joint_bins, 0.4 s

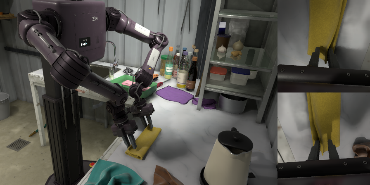R joints 75 18 -125 101 -43 -45 67, 411 -41 36, 42 6 -91, 90 12 42, 20. L joints 61 42 -110 109 -43 -56 59, 394 147 35, 42 6 -91, -90 -13 -42, 20. Torso joints 825. Camera 836 -714 676, -47 78 -42, 85 53 5

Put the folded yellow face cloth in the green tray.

128 130 142 121 103 163 131 46 125 127 149 122 87 161 145 47 128
